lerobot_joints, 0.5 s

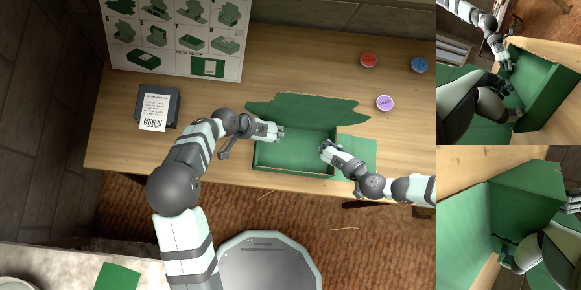R joints 105 28 18 113 -31 36 -139, 526 -134 26, 75 -17 -64, 20 98 -3, 0, tips 12 28 90, 17 39 90, 5 39 53, -8 36 47. L joints 118 15 14 89 -31 -28 -97, 530 73 99, 23 -17 -96, 18 98 -13, 35, tips 12 -16 104, 18 -64 105, 4 -63 105, -11 -64 102. Torso joints 682. Base. Camera 283 216 1040, 22 -1 -97, 1 -100 1
{"right_j1.pos": 105.5, "right_j2.pos": 27.9, "right_j3.pos": 17.7, "right_j4.pos": 112.9, "right_j5.pos": -30.7, "right_j6.pos": 36.2, "right_j7.pos": -139.0, "right_grip.pos": 0, "right_thumb_x.pos": 11.6, "right_thumb_y.pos": 27.5, "right_thumb_z.pos": 90.4, "right_index_x.pos": 16.7, "right_index_y.pos": 39.5, "right_index_z.pos": 89.7, "right_middle_x.pos": 5.4, "right_middle_y.pos": 38.6, "right_middle_z.pos": 53.2, "right_ring_x.pos": -8.3, "right_ring_y.pos": 36.0, "right_ring_z.pos": 46.8, "left_j1.pos": 118.3, "left_j2.pos": 15.5, "left_j3.pos": 13.9, "left_j4.pos": 88.5, "left_j5.pos": -30.6, "left_j6.pos": -27.5, "left_j7.pos": -96.6, "left_grip.pos": 43, "left_thumb_x.pos": 12.4, "left_thumb_y.pos": -16.1, "left_thumb_z.pos": 104.3, "left_index_x.pos": 17.7, "left_index_y.pos": -63.9, "left_index_z.pos": 105.1, "left_middle_x.pos": 3.7, "left_middle_y.pos": -62.9, "left_middle_z.pos": 105.0, "left_ring_x.pos": -10.9, "left_ring_y.pos": -63.6, "left_ring_z.pos": 102.1, "t1.pos": 681.8, "forward.pos": 0.0, "left.pos": 0.0, "turn_left.pos": 0.0}

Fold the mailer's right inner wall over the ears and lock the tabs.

{"right_j1.pos": 105.1, "right_j2.pos": 27.9, "right_j3.pos": 17.7, "right_j4.pos": 112.7, "right_j5.pos": -31.2, "right_j6.pos": 36.3, "right_j7.pos": -139.5, "right_grip.pos": 0, "right_thumb_x.pos": 14.3, "right_thumb_y.pos": 39.4, "right_thumb_z.pos": 84.7, "right_index_x.pos": 17.8, "right_index_y.pos": 33.4, "right_index_z.pos": 85.6, "right_middle_x.pos": 5.4, "right_middle_y.pos": 37.7, "right_middle_z.pos": 52.6, "right_ring_x.pos": -8.2, "right_ring_y.pos": 35.9, "right_ring_z.pos": 46.8, "left_j1.pos": 114.8, "left_j2.pos": 5.5, "left_j3.pos": 18.1, "left_j4.pos": 83.5, "left_j5.pos": -23.4, "left_j6.pos": -28.7, "left_j7.pos": -84.9, "left_grip.pos": 57, "left_thumb_x.pos": 12.3, "left_thumb_y.pos": -11.0, "left_thumb_z.pos": 104.3, "left_index_x.pos": 17.6, "left_index_y.pos": -68.0, "left_index_z.pos": 105.1, "left_middle_x.pos": 3.7, "left_middle_y.pos": -68.2, "left_middle_z.pos": 105.1, "left_ring_x.pos": -10.9, "left_ring_y.pos": -68.6, "left_ring_z.pos": 102.0, "t1.pos": 681.8, "forward.pos": -0.1, "left.pos": -0.1, "turn_left.pos": 0.0}
